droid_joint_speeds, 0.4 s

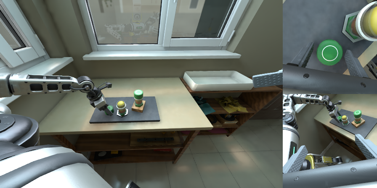R joints 68 36 -17 130 -66 87 17, 277 -58 398, -1 86 -52, 98 -10 -19, 110. L joints 62 97 -85 118 -95 52 -7, 345 407 40, 26 -14 -96, -48 -88 0, 72. Torso joints 384. Camera 114 43 469, 67 39 -63, 51 -86 0

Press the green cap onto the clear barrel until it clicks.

[0.00, 0.00, 0.00, 0.00, 0.00, 0.00, 0.00, 0.00, -0.01, -0.01, -0.01, -0.01, 0.00, -0.01, 0.00, 0.64, 0.000]
